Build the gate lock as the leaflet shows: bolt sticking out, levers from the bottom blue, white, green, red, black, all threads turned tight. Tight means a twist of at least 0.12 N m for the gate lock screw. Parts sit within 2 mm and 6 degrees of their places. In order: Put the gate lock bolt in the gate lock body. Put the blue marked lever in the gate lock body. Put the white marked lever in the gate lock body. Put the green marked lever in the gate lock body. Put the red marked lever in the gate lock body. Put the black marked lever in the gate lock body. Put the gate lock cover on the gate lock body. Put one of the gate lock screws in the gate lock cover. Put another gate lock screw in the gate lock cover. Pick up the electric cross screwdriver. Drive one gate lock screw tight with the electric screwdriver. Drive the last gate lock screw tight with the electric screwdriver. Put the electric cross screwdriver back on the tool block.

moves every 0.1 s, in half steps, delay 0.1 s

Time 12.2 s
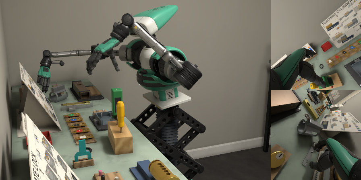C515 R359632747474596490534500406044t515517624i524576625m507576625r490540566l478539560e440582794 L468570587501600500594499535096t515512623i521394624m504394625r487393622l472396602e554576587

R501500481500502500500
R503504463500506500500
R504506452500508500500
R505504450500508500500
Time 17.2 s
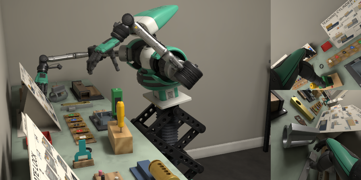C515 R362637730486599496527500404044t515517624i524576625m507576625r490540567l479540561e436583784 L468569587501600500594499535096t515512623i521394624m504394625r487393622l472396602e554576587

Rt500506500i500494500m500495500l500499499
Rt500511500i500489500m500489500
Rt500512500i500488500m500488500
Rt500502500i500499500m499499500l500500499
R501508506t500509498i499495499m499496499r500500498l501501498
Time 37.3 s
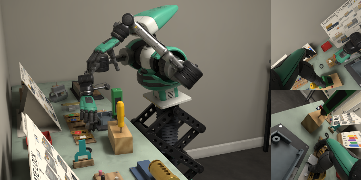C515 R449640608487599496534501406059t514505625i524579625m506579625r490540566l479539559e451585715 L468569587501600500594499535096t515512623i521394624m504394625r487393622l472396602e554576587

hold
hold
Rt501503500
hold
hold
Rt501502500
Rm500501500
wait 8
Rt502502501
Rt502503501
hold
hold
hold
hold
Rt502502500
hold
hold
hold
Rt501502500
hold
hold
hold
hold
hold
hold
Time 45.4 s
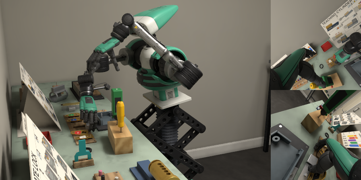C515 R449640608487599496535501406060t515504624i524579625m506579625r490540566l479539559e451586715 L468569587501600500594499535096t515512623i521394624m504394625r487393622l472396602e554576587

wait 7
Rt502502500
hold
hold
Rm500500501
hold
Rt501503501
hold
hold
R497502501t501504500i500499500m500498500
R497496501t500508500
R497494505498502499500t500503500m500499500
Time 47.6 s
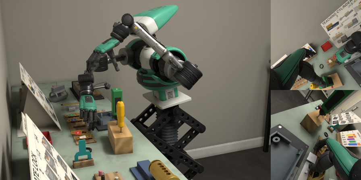C515 R449639609487599496532500405051t515513625i524575625m507582626r490540565l479539559e449585717 L468570586501600500594499535096t515512623i521394624m504394625r487393622l472396602e554576587

R499500516500508500500t499495500i501507501m500494499r500500502l500500502
R496500517502508501500t499487501i501511501m500493498r500500502l500500502e490504515
R495500518502506501500t499485502i500511502m500491498e490510515
Rt500494501i500504501m500486498r500500501l500500501
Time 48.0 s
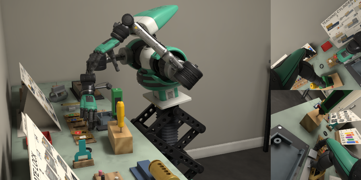C515 R449639611486599495527499404046t515520624i524575625m506588627r490540565l479539558e447584720 L468570586501600500594499535096t515512623i521394624m504394625r487393622l472396602e554576587

Ri500499500m500482497r500500501
R497500508t500501500m500479496
Rt500502500m499476496
Rm499474495
Rm499472493
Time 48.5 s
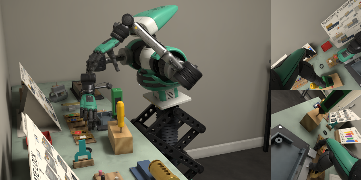C515 R449639611486599496526499403054t515515625i524578625m507590627r490540566l478539559e446585721 L468570586501600500594499535096t515512623i521394624m504394625r487393622l472396602e554576587

Rm500471492
Rm500469491
Rm499468490
Rm499466490
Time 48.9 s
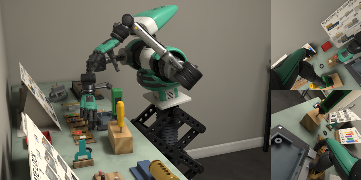C515 R449639611486599495526499403053t515516625i524577625m507588626r490540566l478539559e446585720 L468570586501600501594499535096t515512623i521394624m504394625r487393622l472396602e554576587

Rm499465489
Rm499463488
Rm499462487
hold
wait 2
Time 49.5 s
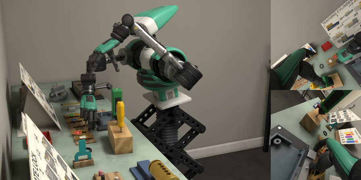C515 R449639610486599495526499404051t515516625i524577625m507586627r490540566l478539559e447585720 L468570586501600501594499535096t515512623i521394624m504394625r487393622l472396602e554576587

R498498511t500502499i500499500m500488497
R498496506501502498500t501511498i499495499m500491497r500500499l500500499
R499494504t502521496i499490499m499487497r500500497l501500497
R499492502501500496500t502526493i499487498m499483496
R501494498502500494500t501518495m499488498r500500497l501501497
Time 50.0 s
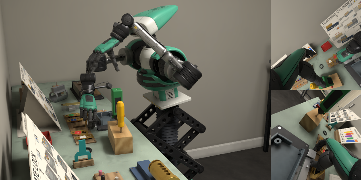C515 R449638611487599496525499403030t516529622i523571624m506577624r490540564l479539558e447586720 L468569587501600500594499535096t515512623i521394624m504394625r487393622l472396602e554576587

R501496496502500494500t499484503i500506501m500502502r500500502l500500502
R501496498503500495500t499480503i500506501r500500502
R500496500502500494500t500478503i500507501
R500496500502500494500t500493500i500502500r500500502
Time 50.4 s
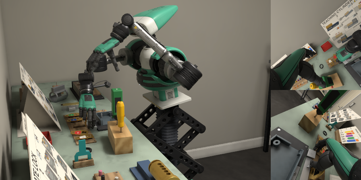C515 R449638610491600497526499403044t515518625i524576626m506576625r490540565l479539559e448586719 L468570587501600500594499535096t515512623i521394624m504394625r487393622l472396602e554576587

R499498502502500494500t500502500i500499500l500500501
R502498501502498497500
R504500501501496498500
R504498501501496503500t500502500
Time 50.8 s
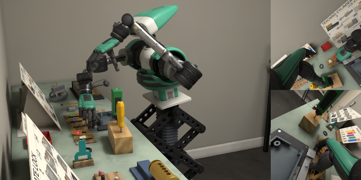C515 R449637610495600498527500404046t515516625i524577626m506576625r490540566l479539560e448587718 L468570587501600500594499535096t515512623i521394624m504394625r487393622l472396602e554576587

R506500502499496504500
R508500503498496506500
R508502503498496506500
R507500505498496506500
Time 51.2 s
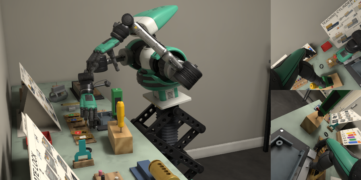C515 R450637611492600497529500404044t515517625i524576626m506576625r490540566l479539560e448586718 L468570587501600500594499535096t515512623i521394624m504394625r487393622l472396602e554576587

R505500503499494504500
R506500502498494503500
R506502502498496503500
R506504502498498506500
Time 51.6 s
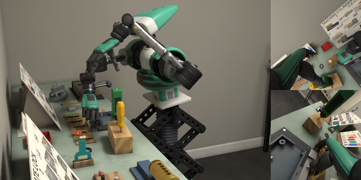C515 R451638611489599496533500406044t515517625i524576626m506576625r490540566l479539560e448586719 L468570587501600500594499535096t515512623i521394624m504394625r487393622l472396602e554576587

R506504502499498504500
R503504502499498502500
hold
hold
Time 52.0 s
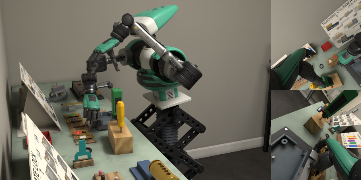C515 R452639611487599495534500406044t515518625i524576626m506576625r490540566l479539560e447586720 L468570587501600500594499535096t515512623i521394624m504394625r487393622l472396602e554576587

hold
Rt500499500
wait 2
R501500498t500498500
R503500495
Rt500498499
Rt500500499
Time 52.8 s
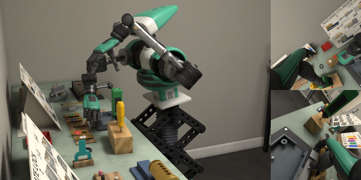C515 R452639611487599495534500406045t515517625i524576626m506576625r490540566l479539560e447587719 L468570587501600500594499535096t515512623i521394624m504394625r487393622l472396602e554576587

Rt500501500
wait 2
Rt500505500i500493500m500494500
Rt500510500i500488500m500489500
Rt500512500i500487500m500488500
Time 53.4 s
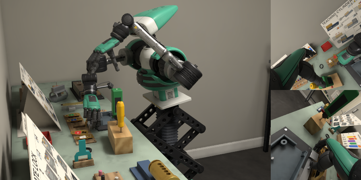C515 R452639611487599495534500406039t515519624i524573626m506574625r490540566l479539560e447587719 L468570587501600500594499535096t515512623i521394624m504394625r487393622l472396602e554576587

Rt500510500i500493500m500495500
Rt500500499i500497499
Rt501510497i499492498m500495498r500501498l500500499
Rt502521494i498487496m500490496r500500497l501500497
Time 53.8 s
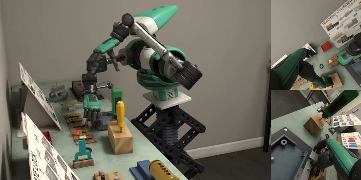C515 R452639611487599495534499406028t515524625i524567626m506567626r490540566l479539560e447587719 L468570587501600500594499535096t515512623i521394624m504394625r487393622l472396602e554576587

Rt503529490i498484495m500487494
Rr500500497
Rt503529490i498483495m499487495r500500497l501500497
hold
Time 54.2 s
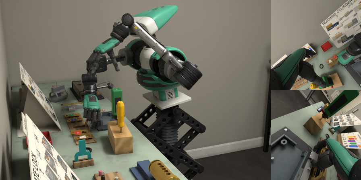C515 R452639611487599495534500406024t515526624i525565626m507565625r490540563l479539557e447587719 L468570587501600500594499535096t515512623i521394624m504394625r487393622l472396602e554576587

Rr500500497
Rt503527491i497484495r500500497l500500498
R500498500t503524492i497486495m500489495l500500498
R500492500t503523493m500490496r499501498l500501498
R497484501t502522493i498487496r499501498
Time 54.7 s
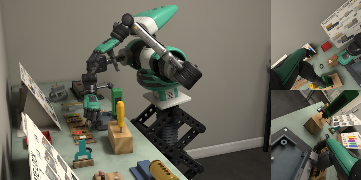C515 R452639611487599495534499406025t515526624i525565626m506565625r491540559l479539553e447587719 L468570587501600500594499535096t515512623i521394624m504394625r487393622l472396602e554576587

R496478499501500498500l500501499
R492478497502500494500r500501499l500501499
R491480496503500492500
R486482495502500494500
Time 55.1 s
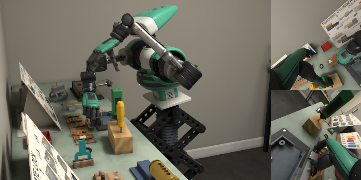C515 R451635610488599495534500406025t515525624i525565626m507565625r490541557l479540552e448586719 L468570587501600500594499535096t515512623i521394624m504394625r487393622l472396602e554576587

R483484496503500495500t503523493r500501499l500501499
R482486495502500497500
R482488495502500497500
R483490493r499502499
